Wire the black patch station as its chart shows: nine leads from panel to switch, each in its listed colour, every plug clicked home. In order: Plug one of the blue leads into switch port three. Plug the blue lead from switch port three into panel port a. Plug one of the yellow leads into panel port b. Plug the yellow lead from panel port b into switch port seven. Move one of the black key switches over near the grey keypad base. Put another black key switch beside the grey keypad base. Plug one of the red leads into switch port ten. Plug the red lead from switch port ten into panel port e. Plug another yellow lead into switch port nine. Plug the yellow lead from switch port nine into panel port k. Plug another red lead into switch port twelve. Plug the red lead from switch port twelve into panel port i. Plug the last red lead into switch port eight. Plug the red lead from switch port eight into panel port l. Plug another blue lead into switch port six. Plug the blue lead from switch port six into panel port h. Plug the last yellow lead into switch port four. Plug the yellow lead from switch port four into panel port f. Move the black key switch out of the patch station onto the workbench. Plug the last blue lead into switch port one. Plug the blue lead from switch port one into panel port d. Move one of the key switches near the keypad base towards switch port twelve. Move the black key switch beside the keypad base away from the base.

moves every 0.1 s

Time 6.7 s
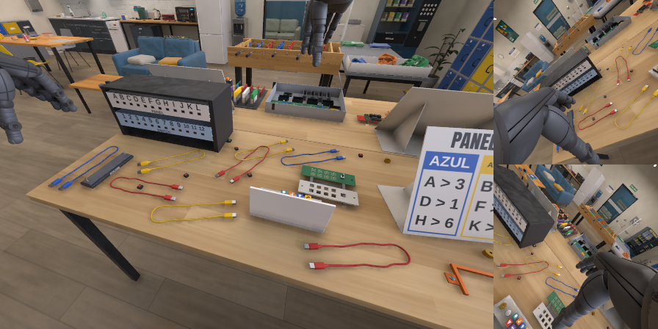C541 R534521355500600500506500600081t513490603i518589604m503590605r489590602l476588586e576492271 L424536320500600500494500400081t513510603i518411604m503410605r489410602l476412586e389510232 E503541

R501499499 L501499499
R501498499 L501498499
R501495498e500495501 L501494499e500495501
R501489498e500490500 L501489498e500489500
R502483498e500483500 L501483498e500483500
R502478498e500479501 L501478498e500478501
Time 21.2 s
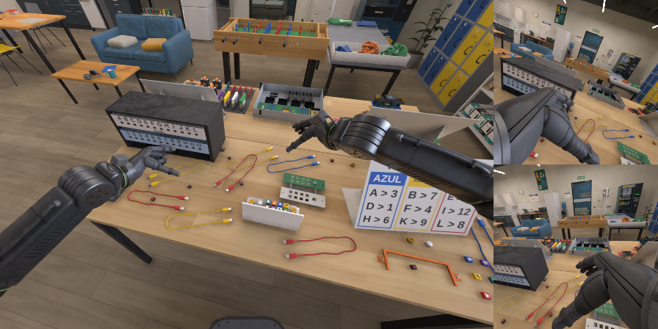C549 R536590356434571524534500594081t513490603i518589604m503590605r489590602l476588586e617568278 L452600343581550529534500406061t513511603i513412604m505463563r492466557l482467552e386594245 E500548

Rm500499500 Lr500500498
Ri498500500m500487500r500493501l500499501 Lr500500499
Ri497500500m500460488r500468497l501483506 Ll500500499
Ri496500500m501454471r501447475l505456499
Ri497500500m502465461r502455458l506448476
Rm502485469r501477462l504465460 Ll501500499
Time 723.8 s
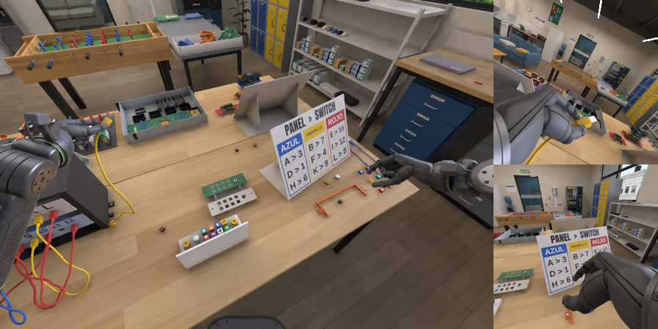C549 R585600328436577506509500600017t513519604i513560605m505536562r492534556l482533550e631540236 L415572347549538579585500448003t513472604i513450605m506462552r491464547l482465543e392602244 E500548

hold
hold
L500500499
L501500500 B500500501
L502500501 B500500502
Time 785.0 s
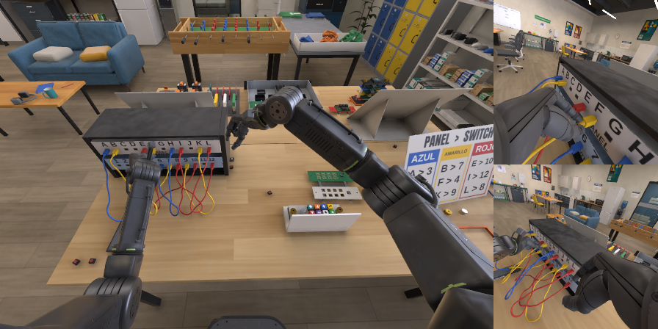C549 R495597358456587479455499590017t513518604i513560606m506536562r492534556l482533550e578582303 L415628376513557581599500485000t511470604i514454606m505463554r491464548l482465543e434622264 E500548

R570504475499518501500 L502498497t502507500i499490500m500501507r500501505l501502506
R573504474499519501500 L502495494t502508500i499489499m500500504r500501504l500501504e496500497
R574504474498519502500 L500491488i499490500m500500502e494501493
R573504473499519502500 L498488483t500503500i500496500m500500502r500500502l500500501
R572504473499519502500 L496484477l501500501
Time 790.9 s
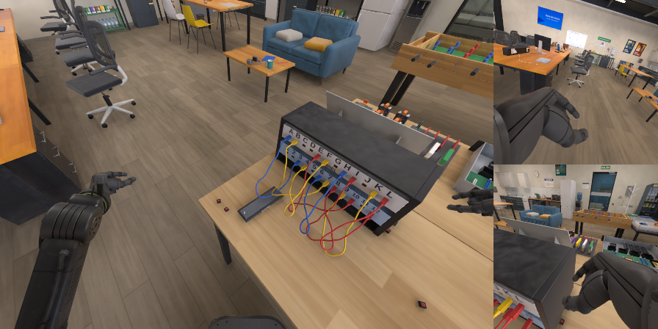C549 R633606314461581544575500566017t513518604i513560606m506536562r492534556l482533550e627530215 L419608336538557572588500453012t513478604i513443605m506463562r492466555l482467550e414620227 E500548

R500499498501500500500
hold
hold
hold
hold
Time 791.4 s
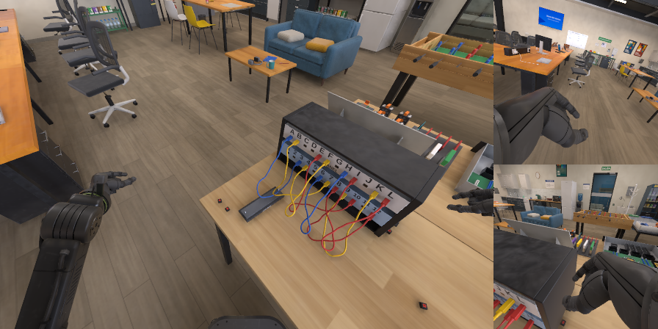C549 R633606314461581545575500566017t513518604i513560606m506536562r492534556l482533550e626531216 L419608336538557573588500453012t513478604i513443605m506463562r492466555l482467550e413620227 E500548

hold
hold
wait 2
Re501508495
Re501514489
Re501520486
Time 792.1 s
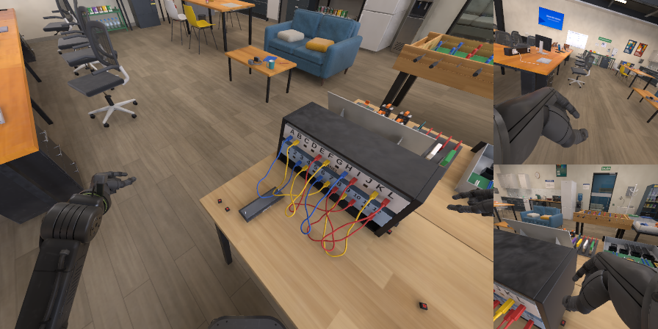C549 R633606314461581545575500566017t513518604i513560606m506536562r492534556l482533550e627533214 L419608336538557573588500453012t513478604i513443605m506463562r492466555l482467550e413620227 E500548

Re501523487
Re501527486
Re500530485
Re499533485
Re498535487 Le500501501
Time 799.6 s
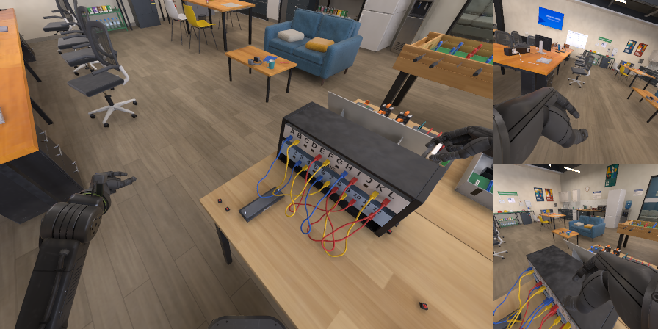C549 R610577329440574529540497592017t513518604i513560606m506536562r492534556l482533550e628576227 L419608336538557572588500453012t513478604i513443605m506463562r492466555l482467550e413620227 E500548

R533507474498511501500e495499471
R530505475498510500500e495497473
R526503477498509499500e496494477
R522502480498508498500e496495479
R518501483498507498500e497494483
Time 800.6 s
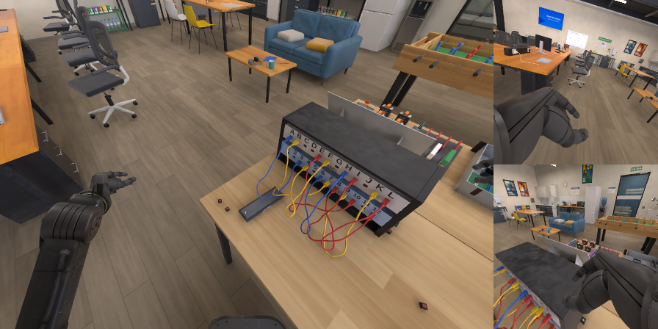C549 R627580316447576537557500582017t513518604i513560606m506536562r492534556l482533550e625574211 L419608336538557573588500453012t513478604i513443605m506463562r492466555l482467550e414620227 E500548

hold
hold
R501508497499501499500e497508499
R503517495499503499500e494516498
R506529492499505498500e488527495
R508538491499506498500e486527492
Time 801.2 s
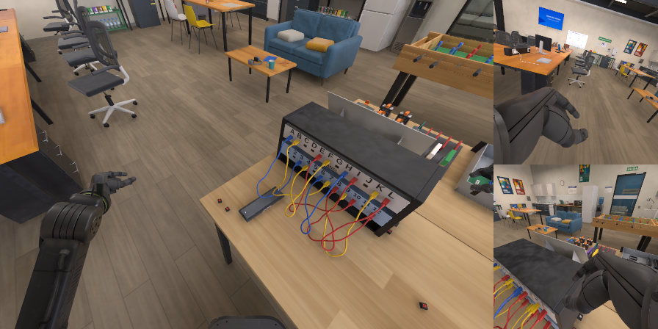C549 R629587314450578538560500580017t513518604i513560606m506536562r492534556l482533550e623579210 L419608336538557573588500453012t513478604i513443605m506463562r492466555l482467550e414620227 E500548

R510548490498507498500
R512556489497508497500
R511562490498509497500
R509566493498509497500
R505568497499507498500
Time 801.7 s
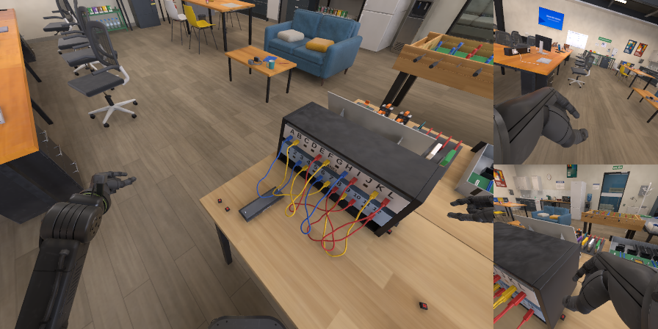C549 R634613311457580541569500572017t513518604i513560606m506536562r492534556l482533550e616588205 L419608336538557573588500453012t513478604i513443605m506463562r492466555l482467550e414620227 E500548

R502569500499506499500
R500567503499505499500e489519505
R499565505499505499500e490520509
R498559506500504499500
R498553505500503500500
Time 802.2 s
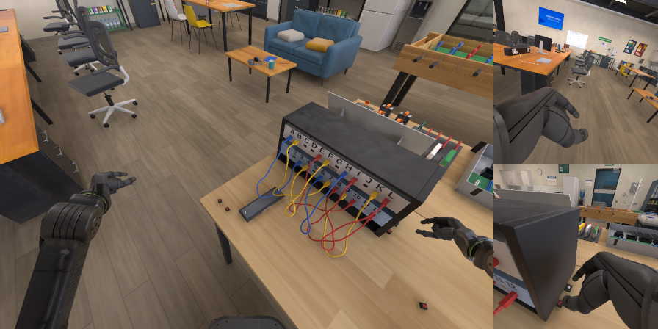C549 R634642313461581543574500567017t513518604i513560606m506536562r492534556l482533550e611597207 L419608336538557572588500453012t513478604i513443605m506463562r492466555l482467550e414620227 E500548

R498544504500503500500
R498538504
R499529503500502499500
R499522502500502499500
R500513501
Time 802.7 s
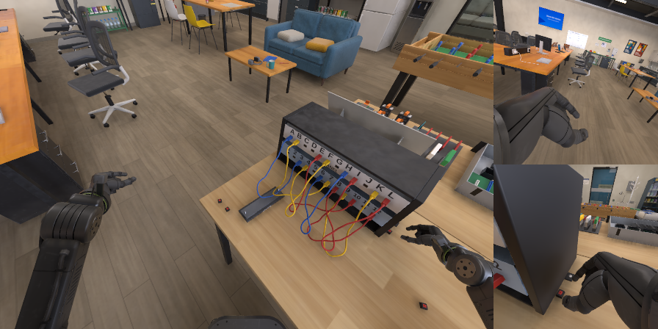C549 R634656315462581545576500565017t513518604i513560606m506536562r492534556l482533550e607604211 L419608336538557573588500453012t513478604i513443605m506463562r492466555l482467550e414620227 E500548

hold
hold
hold
R498504504500501500500
R496510509500502500500
R494516513500503500500
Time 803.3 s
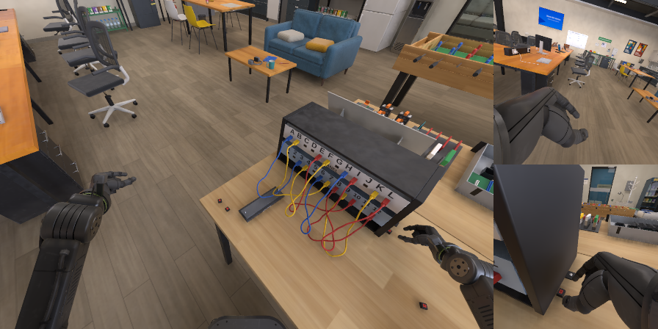C549 R633659316463581545577500564017t513518604i513560606m506536562r492534556l482533550e606606213 L419608336538557573588500453012t513478604i513443605m506463562r492466555l482467550e414620227 E500548

R493519515500503500500
R495520512
R496519508500502500500
R498516504
R499512501
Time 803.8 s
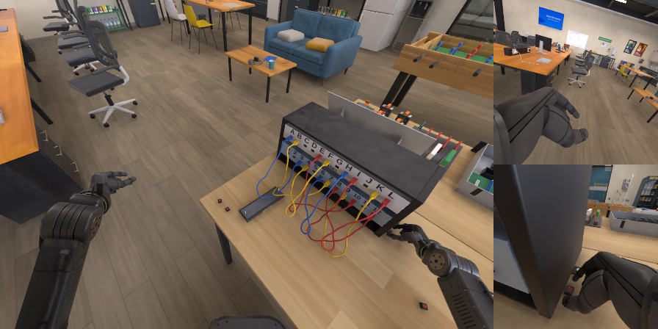C549 R632667321464581546579500561017t513518604i513560606m506536562r492534556l482533550e602612219 L419608336538557573588500453012t513478604i513443605m506463562r492466555l482467550e414620227 E500548

R500507499
hold
hold
Rt500504500i500495499
Rt500506500i500493500
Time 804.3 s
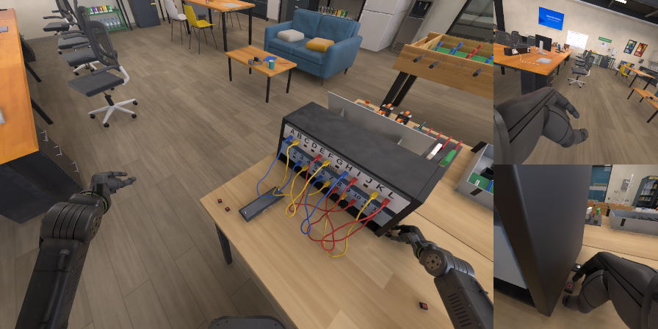C549 R632669321464581546579500561014t513520605i513558605m506536562r492534556l482533550e602612220 L419608336538557573588500453012t513478604i513443605m506463562r492466555l482467550e414620227 E500548

hold
Rt499505500i500495500
Rt500504500i501493500
Rt500504500i501493500
Rt500505500i501493500
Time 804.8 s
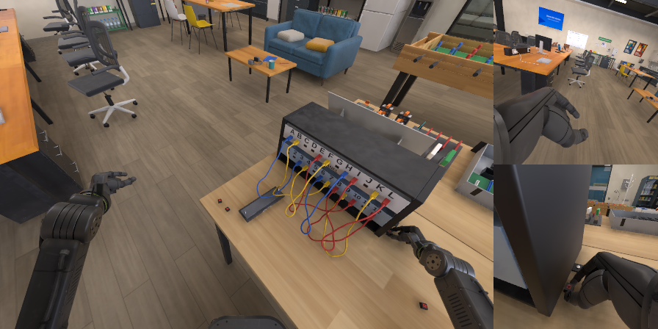C549 R632669321464581546579500561005t513526605i513550606m506536562r492534556l482533550e602612220 L419608336538557573588500453012t513478604i513443605m506463562r492466555l482467550e414620227 E500548

Rt500504499i501495498r500500499
Rt500508497i501491496m500501498r500500498l500500498
Rt500510497i501491496m500500497r500500497
Rt501512497i502490497
Rt501511497m500500497r500500498l501500498
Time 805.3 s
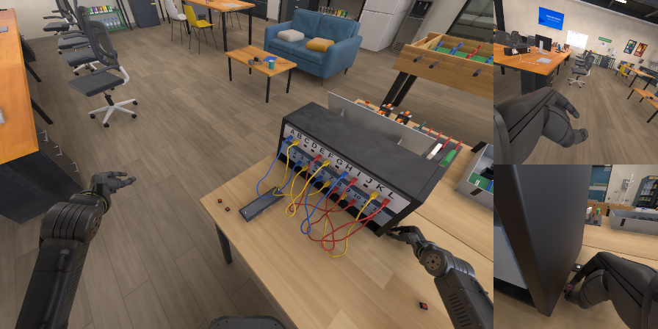C549 R632669321464581546579500561003t513527605i514549606m506536559r492534553l482533548e602612220 L419608336538557573588500453012t513478604i513443605m506463562r492466555l482467550e414620227 E500548

Rr500500498
Rt500507498i500492497m500500497r500500498l500500498
Rt501505499i500494498r500500498l500500498
Rm500500499r500501498
Rr500501499l500501499
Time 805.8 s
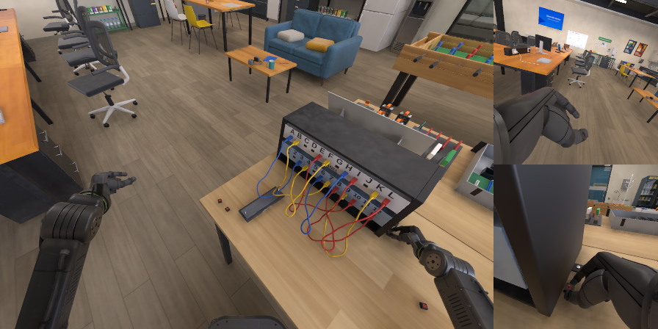C549 R632669321464581546579500561004t513526605i513549606m506536556r492534550l482533545e602612220 L419608336538557573588500453012t513478604i513443605m506463562r492466555l482467550e414620227 E500548

Rl500501500
R499499499
R499494499500499500500
R500488499500498500500
R504486496500491500500
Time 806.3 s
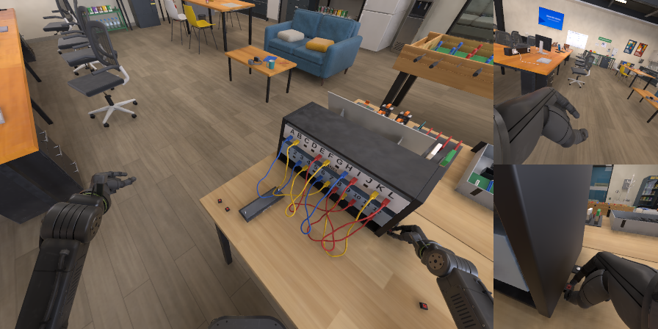C549 R632667321464581546578500562004t513526605i514549606m506537556r492535550l482534545e603611219 L419608336538557573588500453012t513478604i513443605m506463562r492466555l482467550e414620227 E500548

R507488492500485500500
R511492489500481500500
R513495488500480500500
R513497489500479500500
R510498489500478501500
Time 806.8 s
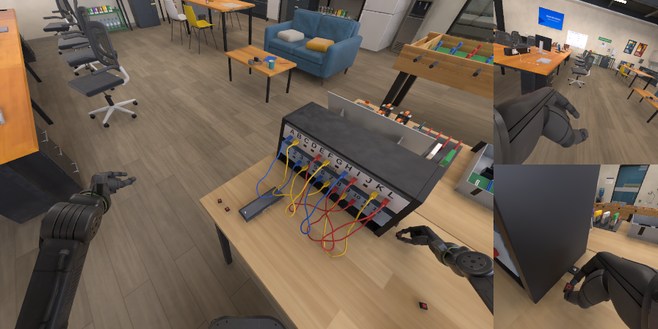C549 R636665316452582533557501582004t513526605i514549606m506537556r492535550l482534545e614600221 L419608336538557573588500453012t513478604i513443605m506463562r492466555l482467550e413620227 E500548

R509498490501478501500t501508498i501493498
R509500489501478500500t501509497i501492497
R509504490501479500500t501510497i501491497m500501499r500501499l500500499
R508507491500482500500m500501498r500501498
R505510494500488500500t501510497i502490497l500501498
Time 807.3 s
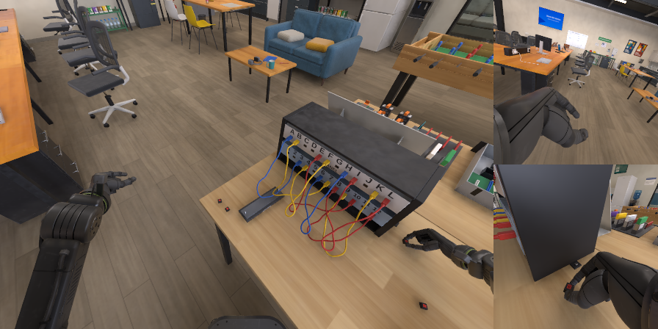C549 R640666311444581517530500595004t513527605i513549606m506538555r492535549l482534545e614603230 L419608336538557573588500453012t513478604i513443605m506463562r492466555l482467550e413620227 E500548

R502511496t500508498i501492498
R500508498t500503499i500497499m500500501r500500501l500500501
Rt500499500i499500500
Rt500498500i500501500
Rt500498500i500502500
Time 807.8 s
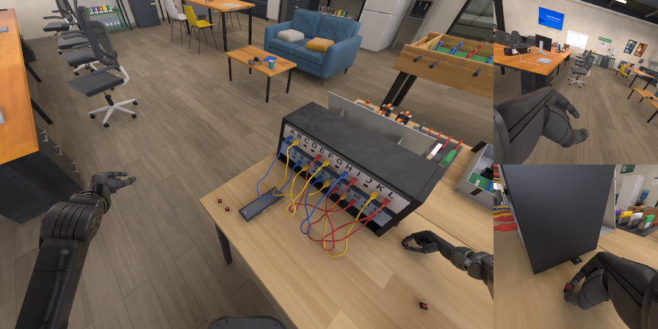C549 R640669311443581516527500596007t513525605i513550606m506538555r492535550l482534545e613603235 L419608336538557573588500453012t513478604i513443605m506463562r492466555l482467550e414620227 E500548

Rt501498500i500502499
Rt500495500i499507499m500499501r500499501
Rt500492500i500510500m500500502r500498503l500500501
Rt500495500
Rt500498500i500504500m500500502r500499503l501498503
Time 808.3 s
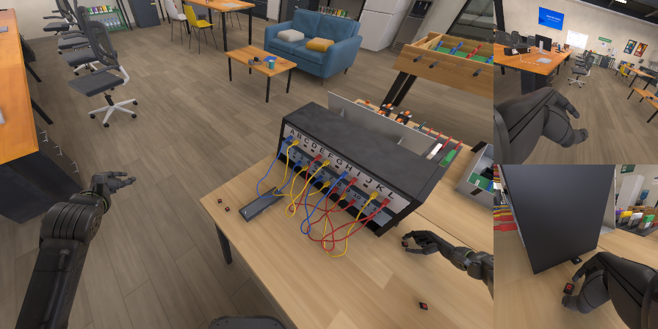C549 R640669311443581516527500596018t513518605i513560606m506537557r492534552l481534546e613603234 L419608336538557573588500453012t513478604i513443605m506463562r492466555l482467550e414620227 E500548

Rm499499504
Rm499499504r500500502l501499502
Rm500500503l500500502
Rm500500502r500500501
Rr500500501
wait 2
R499495499 L500491504500502500500
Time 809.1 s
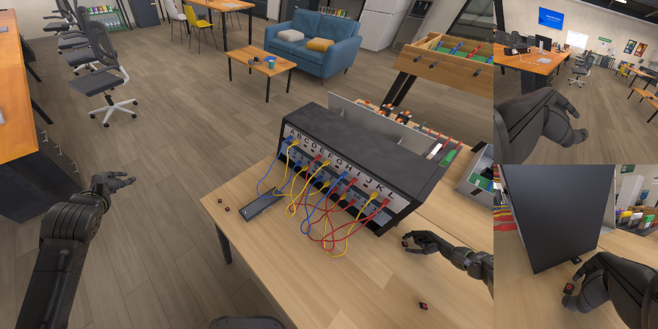C549 R640669311443581516527500596018t513518605i513561605m505536562r492533555l482533550e613603234 L419608336538557572588500453012t513478604i513443605m506463562r492466555l482467550e413620227 E500548

R499491499 L502482510499505500500
R499484499 L503471518498507501500
R499478500 L504465522498509501500e472482541
R499470499e511484483 L504460525498510501500e462471543
R499463499 L504460525498511501500e455459539
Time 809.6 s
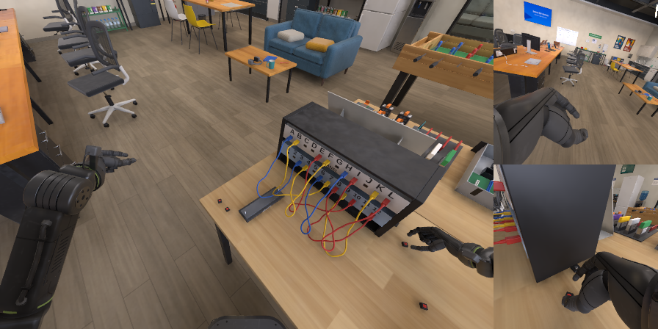C549 R640661311444581515527501596018t513518605i513561605m505536562r492533555l482533550e615600229 L421595345546560566582500443012t513478604i513443605m506463562r492466555l482467550e404614240 E500548

R500456499 L503463522498510502500e458456533
R499451499 L502469517499508501500e466459526
R501447502 L501479510e479473516
R503443505 L500489504500503500500e490486507
R505436508501501501500
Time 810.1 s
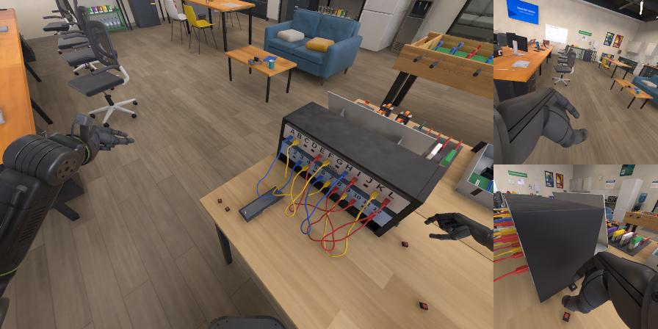C549 R641638312444581516527500596018t513518605i513561605m505536562r492533555l482533550e622589222 L423585351551562560577500436012t513478604i513443605m506463562r492466555l482467550e391599251 E500548

R505431509
R505428509500502501500
R503427510500502501500
R495429514500502501500
R484434518501503501500e509478506
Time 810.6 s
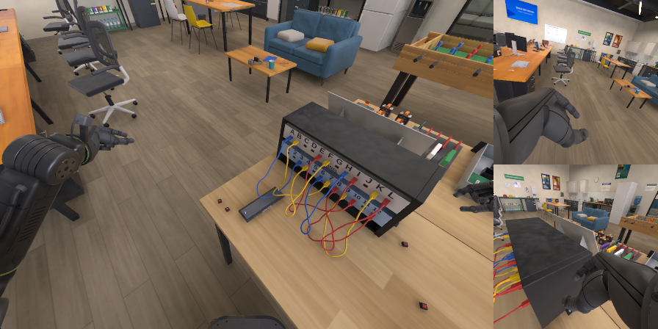C549 R642607318444581518530501595018t513518605i513561605m505536562r492533555l482533550e627578221 L423585351551562560576500435012t513478604i513443605m506463562r492466555l482467550e391599251 E500548

R467448522501504501500
R451463526501505502500
R439479527501505502500
R433490527501505502500
R431497527501504502500e506483514
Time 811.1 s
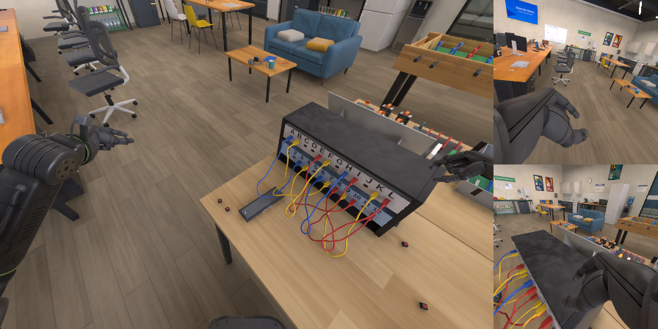C549 R620595330444580522538500593018t513518605i513561605m505536562r492533555l482533550e629571223 L423585351551562560576500435012t513478604i513443605m506463562r492466555l482467550e391599251 E500548

R430499526501504502500e507478521
R429501525501504502500e507477527
R429502523501504502500e506475534
R429502521502504502500e505465541
R429502518501504502500
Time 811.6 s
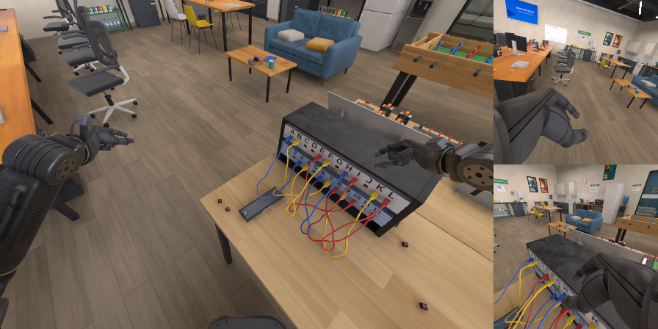C549 R589595341444578527543500590018t513518605i513561605m505536562r492533555l482533550e632560236 L423585350551562560576500435012t513478604i513443605m506463562r492466555l482467550e391599251 E500548

R429503515501503501500
R432504512501502501500
R438504510501502501500
R444503509e477463557
R453502507e476471549
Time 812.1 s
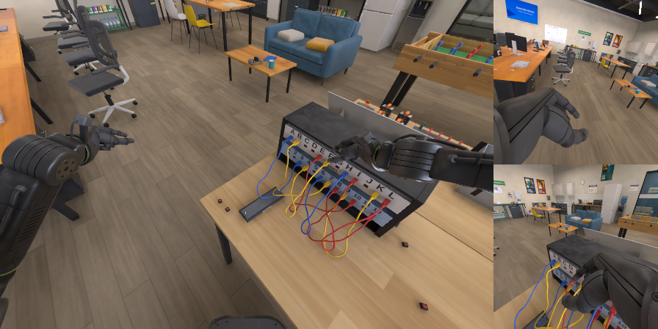C549 R561597346444578529546500589018t513518605i513561605m505536562r492533555l482533550e627540260 L423585350551562560576500436012t513478604i513443605m506463562r492466555l482467550e391599250 E500548

R463501505501501501500e478479539
R477500502e485489524
R489500500500501501500e494496511
hold
hold
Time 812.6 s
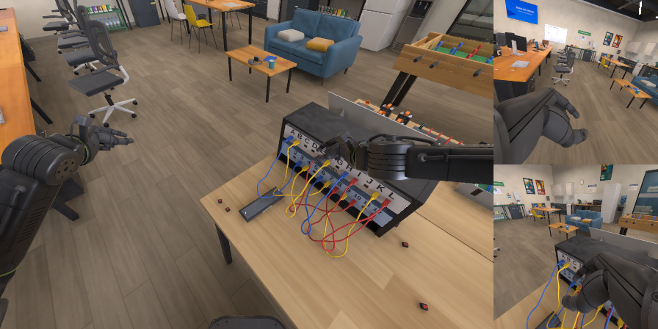C549 R553598348444577530547500588018t513518605i513561605m505536562r492533555l482533550e622535271 L423585350551562560576500435012t513478604i513443605m506463562r492466555l482467550e391599250 E500548

hold
hold
L500500499
L501500500
R501499499 L502500500
hold
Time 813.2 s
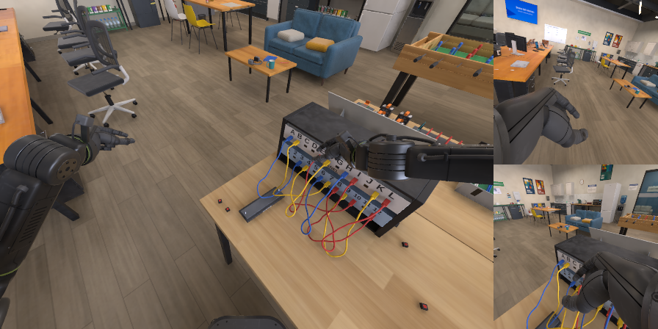C549 R553598348443577530547500588018t513518605i513561605m505536562r492533555l482533550e622535271 L423585351551562560576500435012t513478604i513443605m506463562r492466555l482467550e391599251 E500548

hold
hold
hold
B498498497
B493493489
B486486477
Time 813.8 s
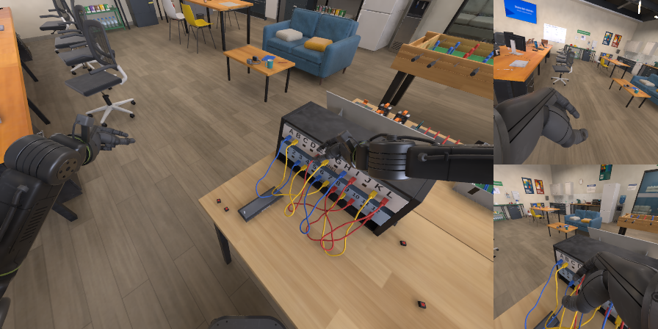C549 R554598347444577530547501588018t513518605i513561605m505536562r492533555l482533550e623535270 L423586350551562560576500435012t513478604i513443605m506463562r492466555l482467550e393599250 E500548

R504499496 B479479465
B472472454
B466466444
B460462436
B456459430
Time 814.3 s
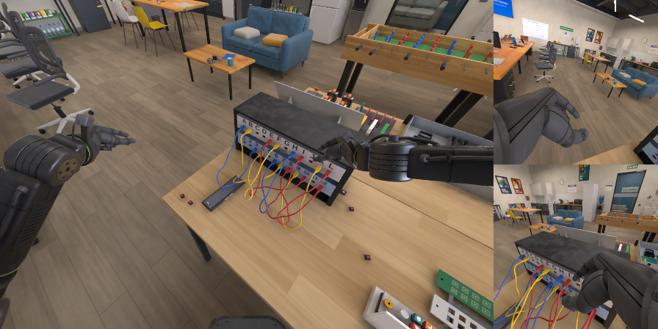C549 R554598347443577530547501588018t513518605i513561605m505536562r492533555l482533550e622535269 L423585350551562560576500435012t513478604i513443605m506463562r492466555l482467550e391599250 E500548

B453457426
B452455423
B451455422
B452456424
B455458428
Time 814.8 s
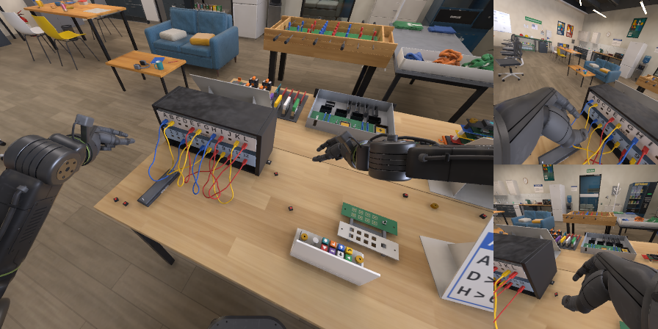C549 R553598347443577530547501588018t513518605i513561605m505536562r492533555l482533550e621535270 L423585350551562560576500435012t513478604i513443605m506463562r492466555l482467550e390600250 E500548

B459461434
B464465441
B469470450
B476476460
B483483471
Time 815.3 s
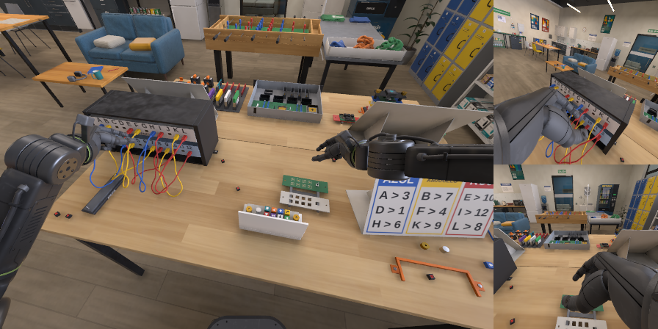C549 R553598348443577530547500588018t513518605i513561605m505536562r492533555l482533550e620535272 L423585351551562560576500435012t513478604i513443605m506463562r492466555l482467550e390600252 E500548

B490490483
B497495493
B503493491
B506484480
B509474467
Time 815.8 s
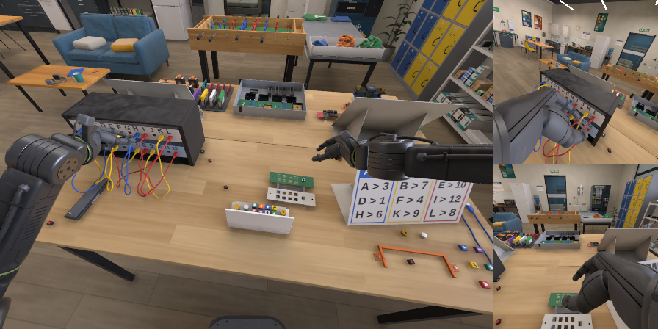C549 R554597348444577530547500588018t513518605i513561605m505536562r492533555l482533550e624535271 L424586351551561560576499435012t513478604i513443605m506463562r492466555l482467550e394600251 E500548

B512464456
B514456446
B515448438
B517443431
B518440426
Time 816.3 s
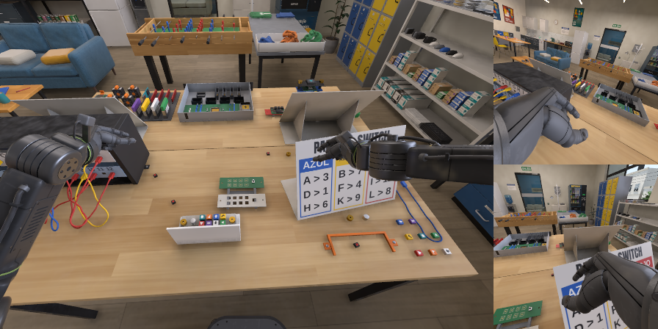C549 R554598348443577530547501588018t513518605i513561605m505536562r492533555l482533550e622535270 L424585351551562560576500435012t513478604i513443605m506463562r492466555l482467550e392600251 E500548

B518438423
B518437422
B518438423
B517440427
B516444432
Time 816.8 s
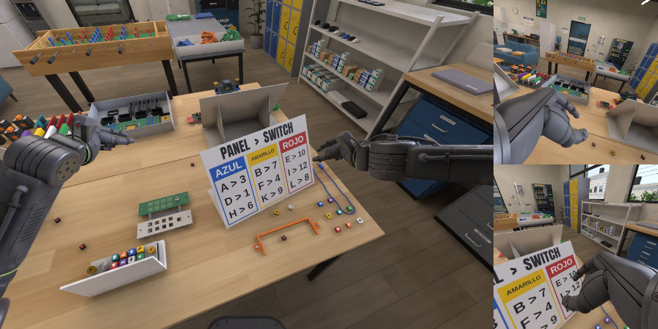C549 R553598347443577530547501588018t513518605i513561605m505536562r492533555l482533550e621535269 L423585350551562560576500435012t513478604i513443605m506463562r492466555l482467550e391599250 E500548

B515451439
B513458448
B511466458
B508475469
B505485481
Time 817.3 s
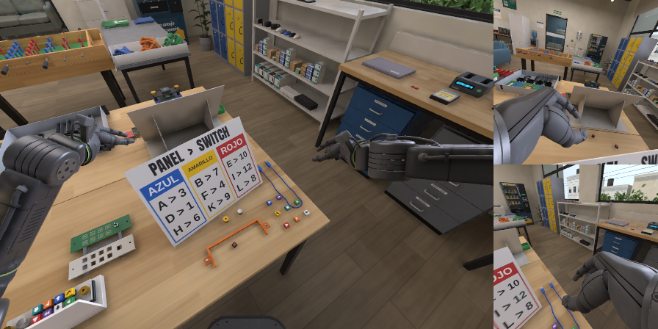C549 R553598347443577530547501588018t513518605i513561605m505536562r492533555l482533550e620535270 L423585350551562560576500436012t513478604i513443605m506463562r492466555l482467550e390599250 E500548

B502494492
hold
hold
hold
hold
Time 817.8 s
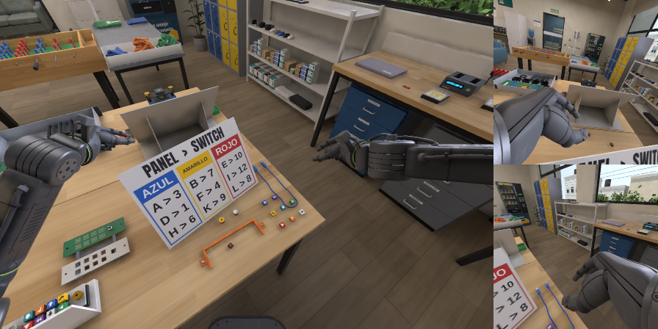C549 R554597348444577530547500588018t513518605i513561605m505536562r492533555l482533550e623535271 L423585351551561560576500435012t513478604i513443605m506463562r492466555l482467550e392600251 E500548

hold
hold
hold
hold
hold
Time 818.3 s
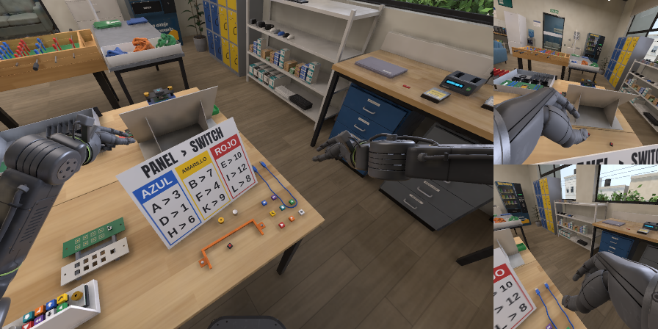C549 R553598348443577530547500588018t513518605i513561605m505536562r492533555l482533550e622535271 L423585351551562560576500435012t513478604i513443605m506463562r492466555l482467550e391600251 E500548

R504499500500501499500
R514497501501503498500
R528495503502505497500e507499486
R543493503503508496500e510500478
R555492502503511494500e513501471
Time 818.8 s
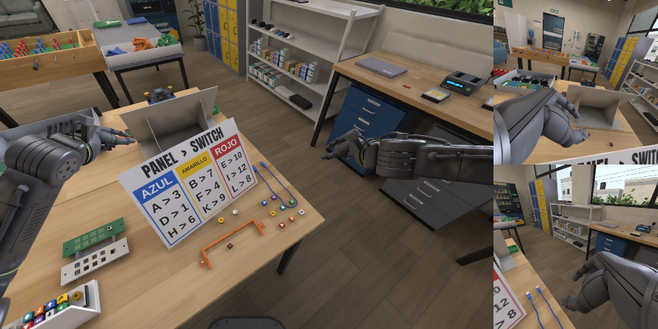C549 R562596349448578534552497586018t513518605i513561605m505536562r492533555l482533550e624535266 L423585351551562560576500435012t513478604i513443605m506463562r492466555l482467550e391600251 E500548

R565493500503513494500e515506465
R570496496503514494500e516512460
R570501492502515496500e515521459
R564508489500514498500e513530461
R552516488499512500500e510540466
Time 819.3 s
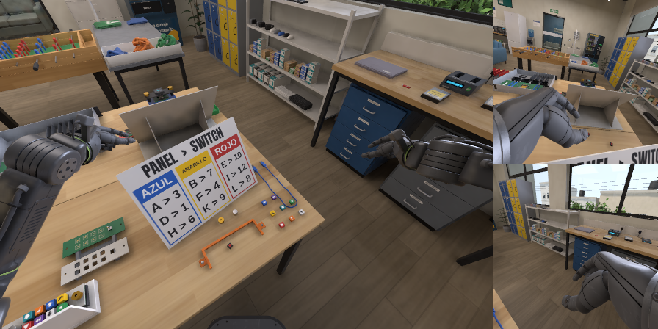C549 R591595348461580546568491573018t513518605i513561605m505536562r492533555l482533550e630542249 L423585351551562560576500435012t513478604i513443605m506463562r492466555l482467550e391599251 E500548

R535524489498508503500e506549475
R515530493497504505500e502553485 Le500498499
R494534499496499506500e497556496
R472533506496494506500e492557509
R454529513497489505500e487555521
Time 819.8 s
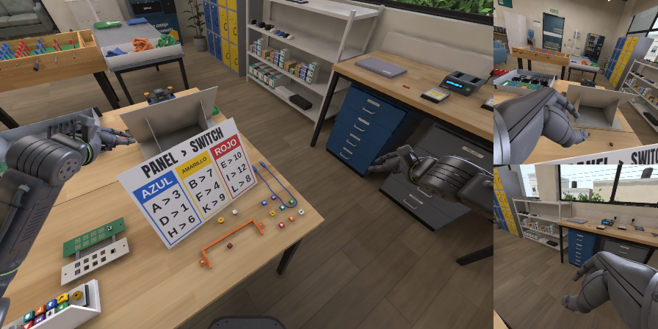C549 R597609347457579544571499570018t513518605i513561605m505536562r492533555l482533550e631565243 L423585351551562560576500435012t513478604i513443605m506463562r492466555l482467550e391599251 E500548

R441522517498486504500e484547530
R434514519499483503500e482538535
R433507517500482501500e481529537
R436502515501482500500e481521536
R445498511502484499500e483514533
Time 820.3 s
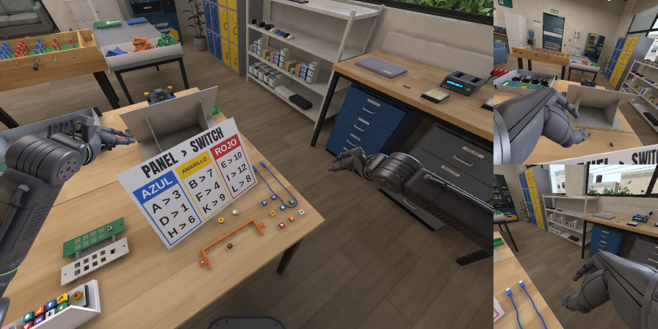C549 R569616354446578531552503585018t513518605i513561605m505536562r492533555l482533550e623582257 L423585351551562560576500435012t513478604i513443605m506463562r492466555l482467550e391599251 E500548

R455497508502487498500e486508527
R469496505502490498500e490504520
R482497502
hold
hold
